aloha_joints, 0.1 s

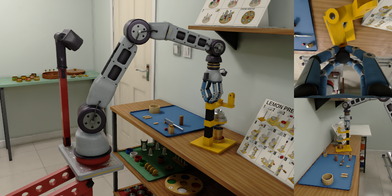R joints 17 24 83 0 74 70, 854 -170 1077, -1 0 -100, 6 -100 0, 12, tips 19 -15 147, 18 12 146, -18 15 147, -18 -11 146. Torso joints 346. Base. Camera -102 -1180 1449, 49 83 -26, 86 -50 1
[0.297, 0.411, 1.452, -0.006, 1.284, 1.220, 0.09, 0.019, -0.015, 0.147, 0.018, 0.012, 0.146, -0.018, 0.015, 0.147, -0.018, -0.011, 0.146, 0.346, 0.000, 0.000, 0.000]

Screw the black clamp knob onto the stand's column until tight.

[0.300, 0.403, 1.462, -0.003, 1.270, 1.295, 0.08, 0.018, -0.013, 0.146, 0.018, 0.013, 0.146, -0.018, 0.013, 0.146, -0.018, -0.013, 0.147, 0.346, 0.000, 0.000, 0.000]
